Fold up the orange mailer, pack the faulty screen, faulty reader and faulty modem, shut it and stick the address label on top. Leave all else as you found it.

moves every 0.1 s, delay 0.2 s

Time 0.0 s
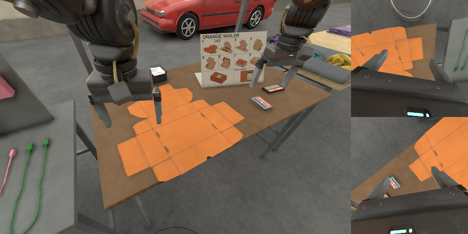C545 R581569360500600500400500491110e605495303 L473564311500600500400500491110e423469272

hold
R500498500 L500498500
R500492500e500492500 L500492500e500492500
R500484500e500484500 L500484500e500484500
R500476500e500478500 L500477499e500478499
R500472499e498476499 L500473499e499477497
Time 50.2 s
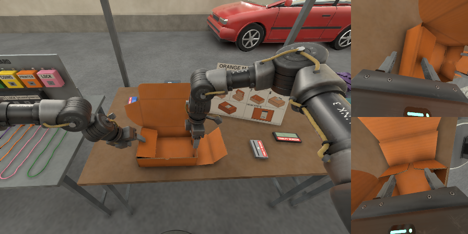C544 R520635351500600502508502400076e574541336 L457636348536586535592461502065e376551305

L511508502499500509492e530492517
L503512502500500510500e527494514
L502517502500501511490e530498515
L501523502499501513490e534501515
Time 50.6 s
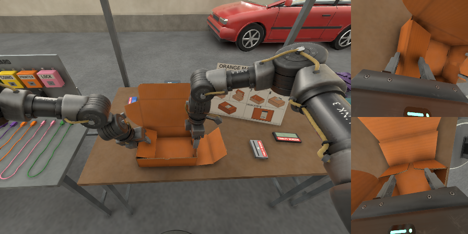C544 R521635351500600502508502400076e574542336 L463638348524591535596473502048e391548315

L503526502498500513496e537505515
L502527502499500514500
L501523502499500513490
L497517502499500508490
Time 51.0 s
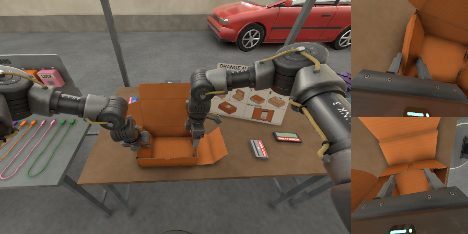C544 R520635351500600501508501400076e574542336 L462646348506594534600493502038e406548321

L496512501499500502490
L494509501499501500484
L494507501499501500490
L497505501499501500491
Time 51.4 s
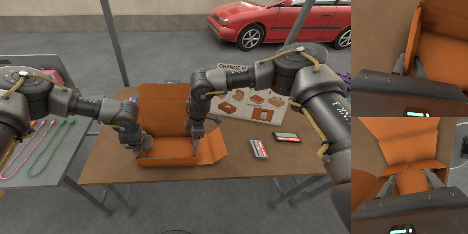C544 R520635351500600501508501400076e574542336 L459649348499594534600500502018e410550322

L497504501499500500492
R501511501 L497504501499500500492
L499504501499500500494
L500503501499501500495
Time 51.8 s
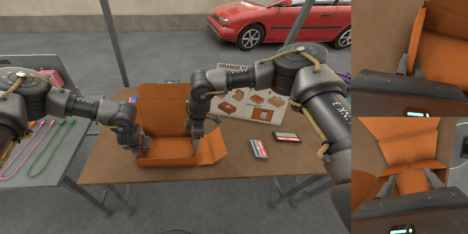C544 R520635351500600501508501400076e574541336 L458649348499594534600500502011e408550321

L500503501499501500495
L500503501499500500495
hold
hold
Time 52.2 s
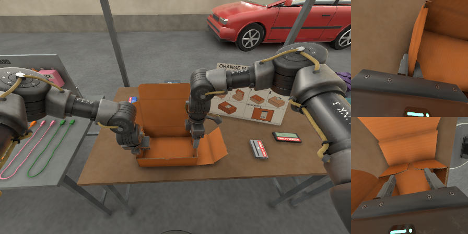C544 R520635351500600501508501400075e574541336 L458649348499594534600500502008e408550321

hold
R500509501499500500511
R500504501
R501496500499498500460
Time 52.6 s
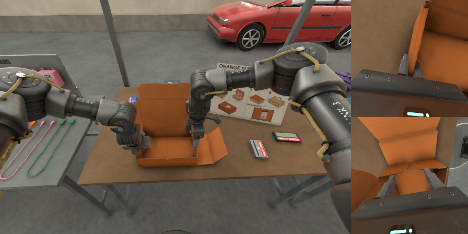C544 R520635351501600501508501400075e573541335 L458649348499594534600500502008e408550321

R505486494501486500460
R510478488504474499460 L500503501
R516480486506467498460
R522487487506466498466e522480492
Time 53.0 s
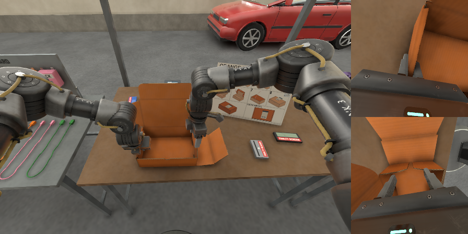C544 R522630348501600503526503404058e576537334 L458649347499594534600500502008e408550321

R530493491506466498500
R536496494506466497500
R540498498506467493500
R540500501505468489500
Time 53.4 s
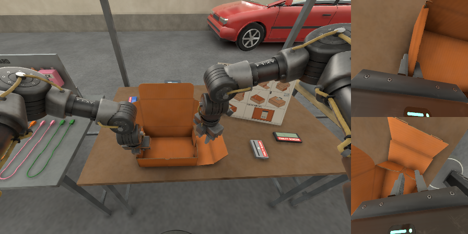C544 R532625344500599512564509424024e584531331 L458649347499594534600500502008e408550321

R542502505505468487500
R543503507505468487500
R545505508506468487500e526499489
R541507508506470487500
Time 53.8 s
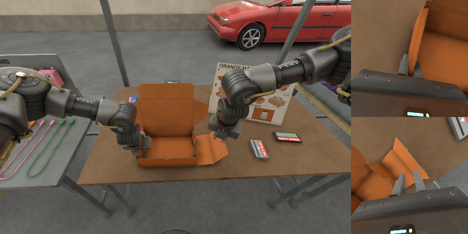C544 R549625345507597521592502461024e595529327 L459649348499594534600500502008e409550321

R530518508505478491500
R517529508503486496500
R508537508502492500500
R503536506502495501500
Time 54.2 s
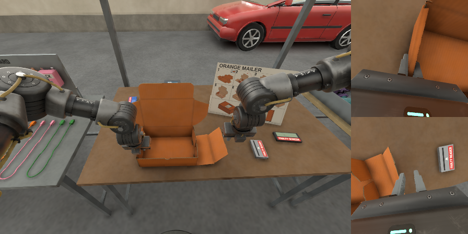C544 R564632348511594532599489498024e607534324 L458649348499594534600500502008e408550321

R501524503
R500509501501499500500
hold
R500500500
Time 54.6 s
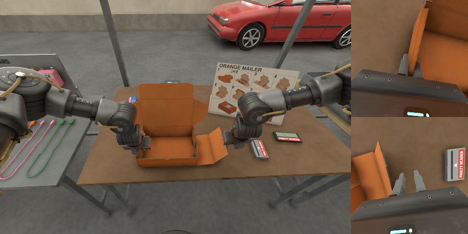C545 R564642350509594534599490502024e608543324 L458649347499594534600500502008e408550321

R498500501500500501536
R490500500499500504500
R481499499499500507540
R474498499499500509540e498499501
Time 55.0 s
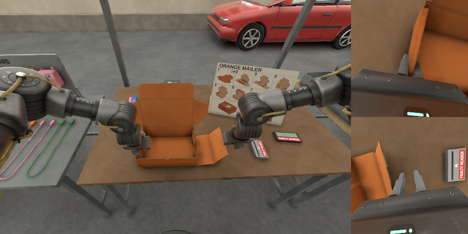C544 R563642350507594534600492503038e609543324 L458649348499594534600500502008e408550321

R470496499500500510533
R468488500500500511500
R467482500500500514505
R462484500499500518500
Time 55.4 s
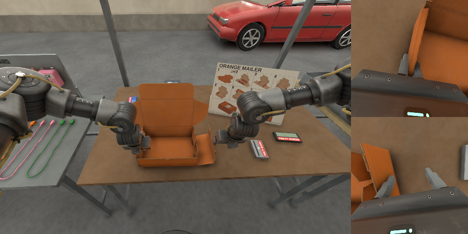C544 R552640349494594534600505502084e609543324 L458649348499594534600500502008e408550321

R458492499499500521500
R457500499499500520500
R460505499500500516492
R462506499500500509500e485513508
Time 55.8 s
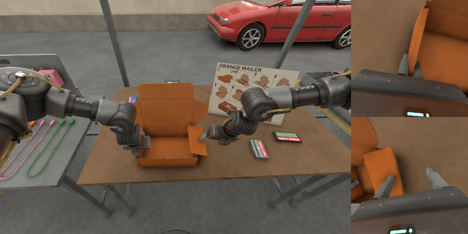C544 R536635349470589533595531502086e613547322 L458649348499594534600500502008e408550321

R464505499499500503479e471504517
R468503499499499497500e460495521
R474503499500499494485e457492520
R483504500500500492500
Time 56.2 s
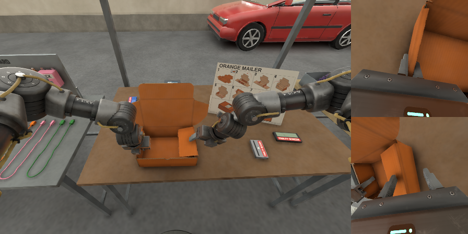C544 R522636349463587533592538502065e604550327 L458650348499594534600500502008e408550321

R491506500500500492493
R497511501500500490500
R499516501501500489490
R500521501500500487490
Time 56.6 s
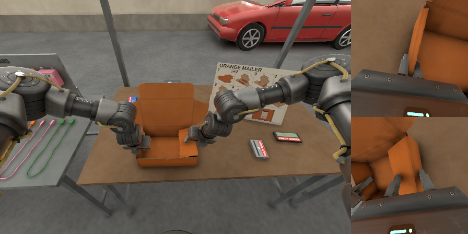C544 R517637348473591533596527502049e590546332 L458649348499594534600500502008e408550321

R498523500500500486496
R499524500500500485500
R500522500500499487490
R503516501500500492490
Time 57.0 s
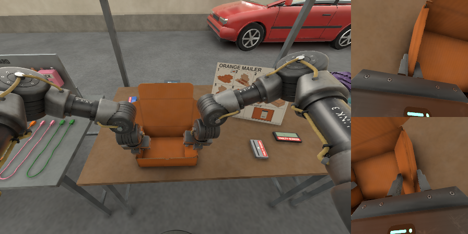C544 R518645348493594534600507502038e574547336 L458649348499594534600500502008e408550321

R504511500500500498490
R507508500499500500484
R507506500499499500490
R504504500499499500491
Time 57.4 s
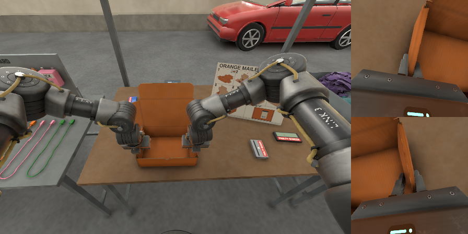C544 R520648349500594534600500502018e569548336 L458649348499594534600500502008e408550321

R504504500500500500492 L501502501500501500500
R504504500499500500492
R502503500499500500494
R501502500499500500495
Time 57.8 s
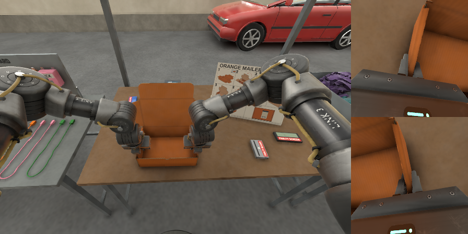C544 R521648348499594534600500502011e571548336 L458649348499594534600500502008e408549321

R500502500500500500495
hold
hold
hold
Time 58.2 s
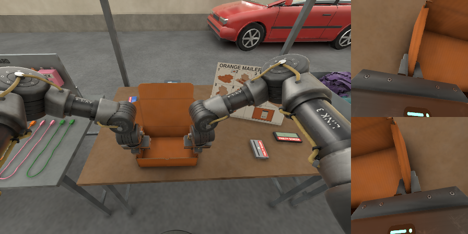C544 R522649348500594534600500502009e571549336 L458649347499594534600500502008e408549321

L501502501500500500500
R500502500500499500507 L501502501500500500507
R500505500 L501505501
R500509500 L501509501
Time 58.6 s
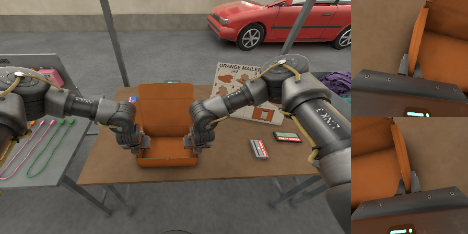C544 R522649348500594534600500502008e571549336 L458649348499594534600500502008e408549321

R500513500 L501513501
R500516500 L501516501
R500517501 L501518501
R500518501 L501519501
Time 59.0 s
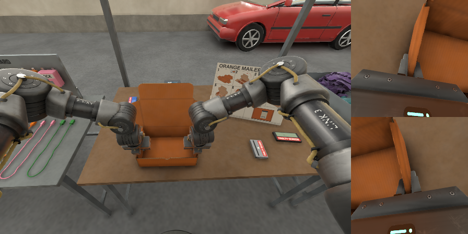C544 R522650349500594535600500502009e571550337 L458650348499594534600500502009e408551322

R500519502 L501519502
R500520502 L501521502
R500521503501499501500 L501522503
R500521503 L501522503
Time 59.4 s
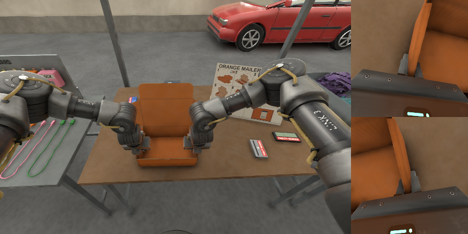C544 R522651349500595532600500502009e571551338 L458652349499595531600500502009e408552323

R500521504 L501522504
R500522504 L501523504
hold
hold
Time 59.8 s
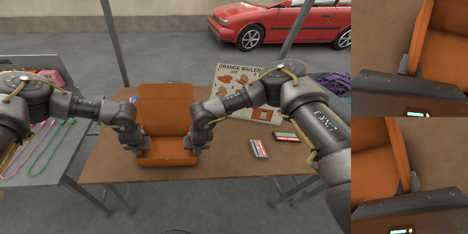C544 R522652349500595530600500502009e571552338 L458652349499596530600501502009e408552323

R500521505
hold
hold
hold
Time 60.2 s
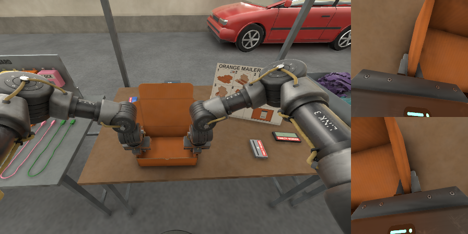C544 R522652349500596529600500502009e572552338 L458652349499596529600501502009e408552323

hold
hold
hold
R500522505 L501523505
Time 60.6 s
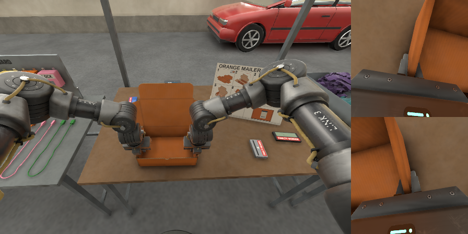C544 R522652349500596529600500502009e572552338 L458652349499596529600501502009e408552323

R500523505 L501524505
hold
hold
L501524505
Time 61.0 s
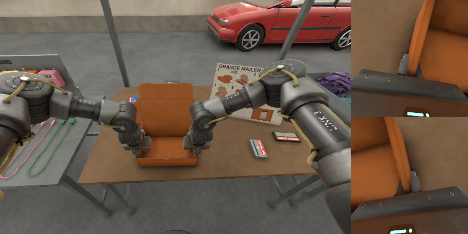C544 R522652349500596529600500501010e572552338 L458652349499596529600501502010e408553323

hold
hold
R500522506507499500521 L501524505507501500521
hold
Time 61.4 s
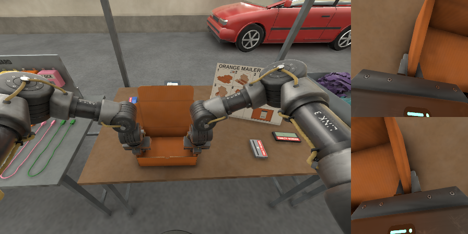C544 R522652349500596528600500502009e572552338 L458652349499596528600501502009e408553323

hold
hold
R501519507 L499520506
R501501507 L499502506
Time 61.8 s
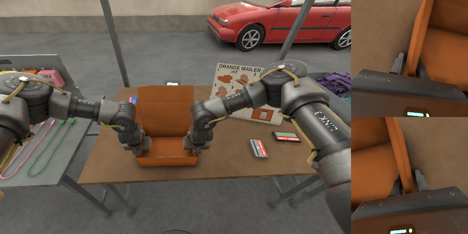C544 R521652349499596527600501502030e572552338 L458652348500596527600499501030e408553323

R501477507e494478500 L499479506e502481500
R501451507e498457497 L499455506e499462498
R502435501505501500540e503446494 L499438502e497451494
R516441500503506500540 L500434498e495450491
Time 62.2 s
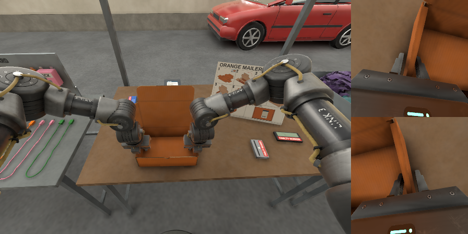C545 R521646347499595530600500503030e572549334 L458647346500595530600500501030e408549319

R532458504501512501540 L500440499e495453489
R551480510499519501540 L500462502e497470492
R562496512498524502531 L501486503
R568503512497527502500
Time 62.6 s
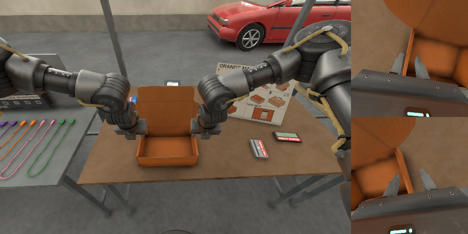C544 R533624350503594533599501487068e583529331 L458621348499594534600500501030e406527316

R568503511498527502500
R568503510498527502500e548504480
R567503509498526502500
R567503510498526502500
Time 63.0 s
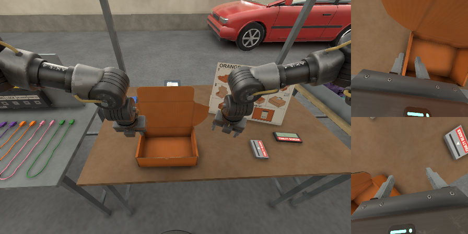C545 R557625354510596528589503455084e599530326 L458620348499594534600500501030e406527316

R567503511498526502500
R568503511498527502500e531505479
R567503510498527502500e526505481
R567502510498527501500
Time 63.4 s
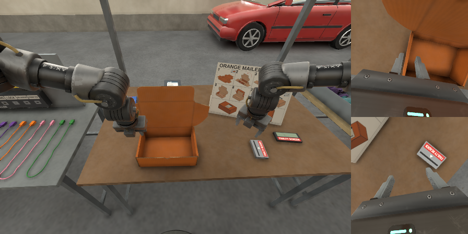C545 R588626359516597518563504422084e620533314 L458620348499594534600500501030e406527316

R567502510498526501500
R567503511498526502500
R567503510498526502500
R565505510498528502500
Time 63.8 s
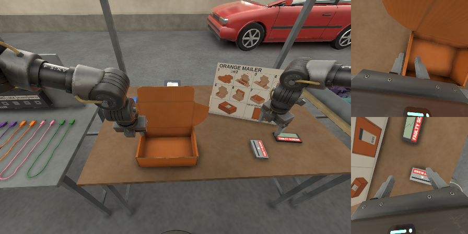C545 R616627363519598508529502404084e629537308 L458621348499594534600500501030e406527316

R562508510498528501500
R546522508498520501500
R527534505e490521512
R511529503500501499500
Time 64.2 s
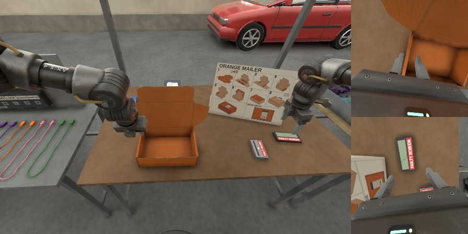C545 R639630366517599499495500400084e628541309 L458621348499594534600500501030e406527316

R503513501
hold
hold
hold
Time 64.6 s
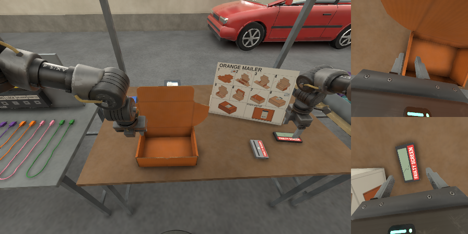C545 R644638367517598498492499400084e625546312 L458620348499594534600500501030e406527316

hold
R499501501 L500500499
L499500498
L499500498
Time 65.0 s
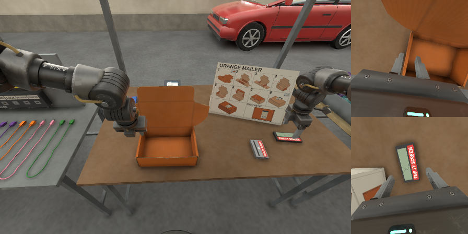C545 R643639367517598498492499400084e625546312 L458620347499594534600501501030e406527316

L499500499
hold
hold
R502513500500501500500
R503525500e499522503
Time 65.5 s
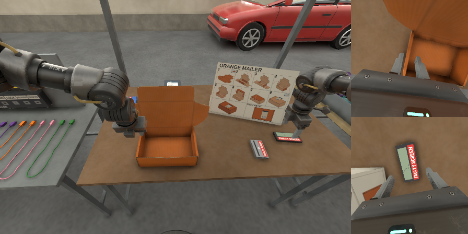C545 R643639367517598498492499400084e625547312 L458620347499594534600500501030e406527316

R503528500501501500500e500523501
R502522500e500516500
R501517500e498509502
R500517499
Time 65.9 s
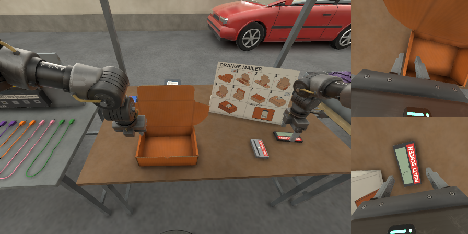C545 R644647367517598498491500400084e625554313 L458620347499594534600500501030e406527316

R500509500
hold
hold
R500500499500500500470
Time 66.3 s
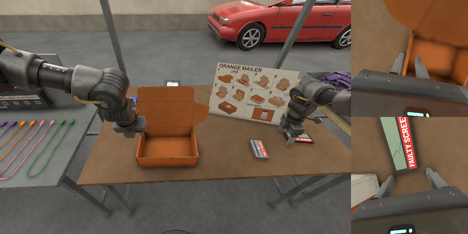C545 R645653367517598499491500400084e624557314 L458621347499594534600500501030e406527316

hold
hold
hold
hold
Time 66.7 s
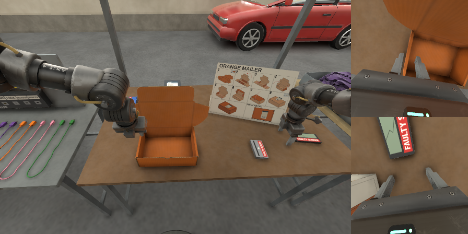C545 R645653367517598499491500400070e624557314 L458621347499594534600500501030e406527316

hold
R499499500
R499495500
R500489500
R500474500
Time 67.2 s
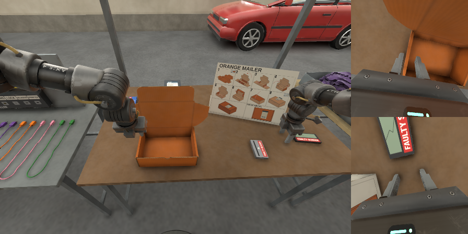C545 R644653367517598499491500400054e624556314 L458621347499594534600501501030e406527316

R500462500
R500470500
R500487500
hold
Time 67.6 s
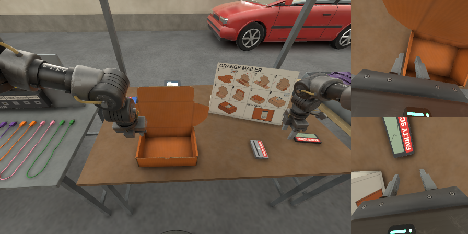C545 R644641367517599499491501400054e626550312 L458621347499594534600501501030e406527316

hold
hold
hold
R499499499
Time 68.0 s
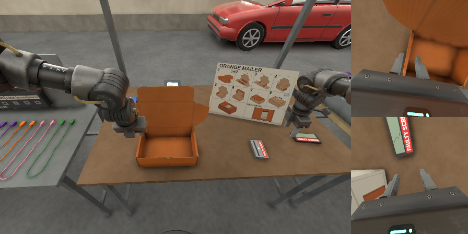C545 R644640367517598499491500400054e626549312 L458621347499594534600501501030e406527316

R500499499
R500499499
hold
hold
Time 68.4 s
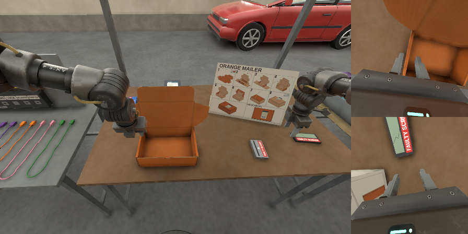C545 R644640367517598499491500400054e626549312 L458621347499594534600500501030e406527316

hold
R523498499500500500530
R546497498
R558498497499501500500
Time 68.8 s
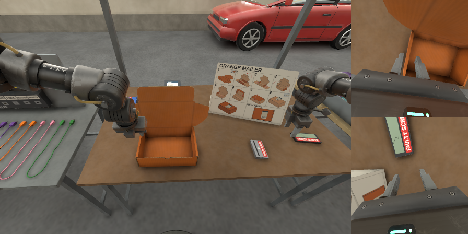C545 R647640367517598499491500400054e626549312 L458621347499594534600500501030e406527316

R554498498e476523520
R536497500
R514496502
R502498501
